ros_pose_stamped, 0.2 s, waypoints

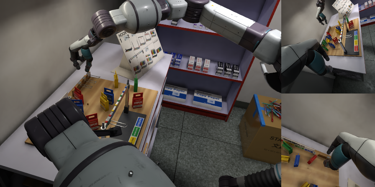R 937 -146 210, -2 -1 -100, 99 -14 -2, 13, tips 22 34 153, 23 82 155, 8 54 92. L 710 332 253, 0 0 -100, -57 82 0, 11, tips 21 -36 153, 23 -81 155, 9 -54 93. Base. Camera 482 660 756, 16 -78 -60, -96 -26 8
right_pose: {position: {x: 0.9371, y: -0.1463, z: 0.2102}, orientation: {x: -0.756, y: -0.654, z: 0.011, w: 0.006}}
right_gripper: {position: 0.0135}
right_thumb: {thumb_x: 0.0218, thumb_y: 0.0339, thumb_z: 0.1527}
right_index: {index_x: 0.0232, index_y: 0.0817, index_z: 0.1547}
right_middle: {middle_x: 0.0084, middle_y: 0.0539, middle_z: 0.0924}
left_pose: {position: {x: 0.7104, y: 0.3324, z: 0.2528}, orientation: {x: -0.301, y: 0.954, z: 0.000, w: 0.002}}
left_gripper: {position: 0.0113}
left_thumb: {thumb_x: 0.0215, thumb_y: -0.0358, thumb_z: 0.1534}
left_index: {index_x: 0.0233, index_y: -0.0806, index_z: 0.1551}
left_middle: {middle_x: 0.0090, middle_y: -0.0544, middle_z: 0.0925}
base: {forward: 0.0000, left: 0.0000, turn_left: 0.000}

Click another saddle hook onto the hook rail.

right_pose: {position: {x: 0.9667, y: -0.1798, z: 0.1602}, orientation: {x: -0.764, y: -0.645, z: 0.010, w: 0.000}}
right_gripper: {position: 0.0134}
right_thumb: {thumb_x: 0.0217, thumb_y: 0.0341, thumb_z: 0.1527}
right_index: {index_x: 0.0232, index_y: 0.0815, index_z: 0.1547}
right_middle: {middle_x: 0.0084, middle_y: 0.0540, middle_z: 0.0926}
left_pose: {position: {x: 0.7101, y: 0.3323, z: 0.2524}, orientation: {x: -0.301, y: 0.954, z: 0.000, w: 0.001}}
left_gripper: {position: 0.0116}
left_thumb: {thumb_x: 0.0216, thumb_y: -0.0353, thumb_z: 0.1530}
left_index: {index_x: 0.0232, index_y: -0.0805, index_z: 0.1551}
left_middle: {middle_x: 0.0089, middle_y: -0.0544, middle_z: 0.0926}
base: {forward: -0.0002, left: -0.0003, turn_left: 0.000}
